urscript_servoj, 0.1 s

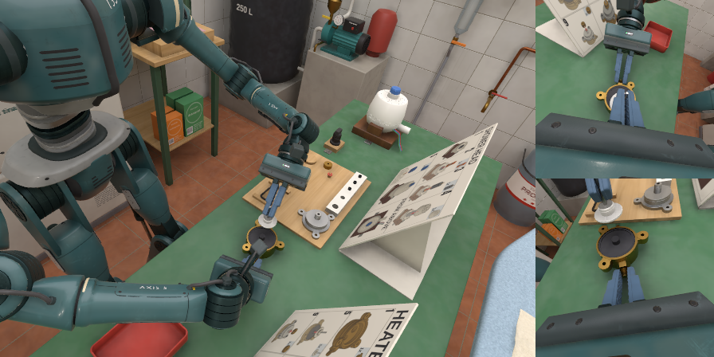R joints 49 23 -67 63 -71 59 -83, 495 -10 18, -11 79 -60, 99 13 0, 11. L joints 34 34 -40 91 -90 67 -59, 480 78 100, 6 -79 -61, -100 -8 0, 4. Torso joints 455. Base. Camera 640 -383 652, -26 68 -68, 88 46 12
servoj([0.8466, 0.4006, -1.1654, 1.0997, -1.2445, 1.0370, -1.4502]) # right
rq_move(229) # right
servoj([0.5868, 0.5995, -0.6959, 1.5886, -1.5790, 1.1651, -1.0281]) # left
rq_move(247) # left
set_torso([0.455])
set_base([0.000, 0.000, 0.0000])

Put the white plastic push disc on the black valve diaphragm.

servoj([0.8461, 0.4004, -1.1653, 1.1004, -1.2442, 1.0360, -1.4499]) # right
rq_move(255) # right
servoj([0.5983, 0.5368, -0.7309, 1.5262, -1.6008, 1.1491, -1.0648]) # left
rq_move(255) # left
